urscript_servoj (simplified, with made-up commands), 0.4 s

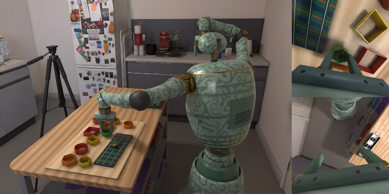R joints 151 34 -91 101 -95 135 -157, 387 -140 394, 0 0 -100, 0 100 0, 110. L joints 99 114 -98 101 117 -93 -20, 269 629 33, 0 0 -100, 58 82 0, 44. Torso joints 222. Base. Camera -877 953 695, 83 -42 -36, -46 -89 -2
right: servoj([2.6367, 0.5974, -1.5896, 1.7588, -1.6647, 2.3568, -2.7472])
right: rq_move(0)
left: servoj([1.7313, 1.9946, -1.7160, 1.7694, 2.0425, -1.6181, -0.3570])
left: rq_move(152)
set_torso([0.222])
set_base([0.000, 0.000, 0.0000])

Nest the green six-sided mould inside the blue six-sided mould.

right: servoj([2.6244, 0.6021, -1.5882, 1.7690, -1.6644, 2.3465, -2.7374])
left: servoj([1.7600, 2.0094, -1.6671, 1.7877, 2.0849, -1.7180, -0.3057])
left: rq_move(166)
set_torso([0.225])
set_base([0.000, 0.000, -0.0001])
